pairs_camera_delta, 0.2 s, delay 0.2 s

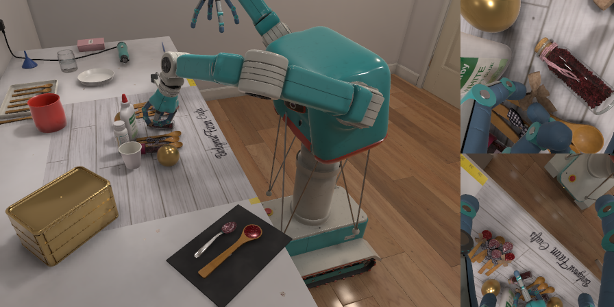R -48 -421 1150, 0 81 58, 30 56 -78, 126, tips 0 -73 123, 72 0 123, 0 72 123, -72 0 123. L -224 -88 1082, -39 69 61, 20 -58 79, 71, tips 0 102 103, 23 0 123, 0 17 79, 3 0 115. Camera 599, 0 -81 -58

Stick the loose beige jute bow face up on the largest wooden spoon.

R: position x=+0 y=+0 z=+0 | L: position x=+1 y=-1 z=-1 rotation rx=-0.1 ry=+0.0 rz=+0.0 grip=+1 thumb thumb_x=+0 thumb_y=+1 thumb_z=-1 index index_x=-1 index_y=+0 index_z=+0 middle middle_x=+0 middle_y=+0 middle_z=+0 ring ring_x=+3 ring_y=+0 ring_z=-1
